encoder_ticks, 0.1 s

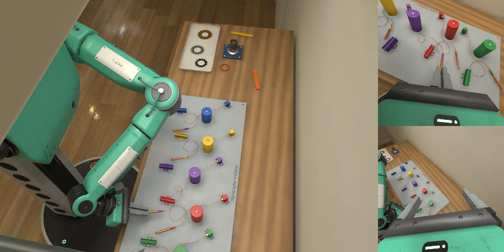R joints 53 66 -12 107 -78 87 -24, 559 -383 417, 50 58 -64, 82 -55 15, 110. L joints 79 -19 -113 100 -134 108 138, 410 -166 42, 69 20 -69, 27 -96 0, 4. Torso joints 628. Camera 649 -446 995, -14 54 -83, 98 19 -4
2655,2801,1907,3270,1155,3036,1771,110,2950,1835,767,3181,519,3281,3617,4,628

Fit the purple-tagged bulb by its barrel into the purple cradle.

2655,2801,1907,3270,1155,3036,1771,110,2953,1841,767,3191,520,3280,3614,0,628
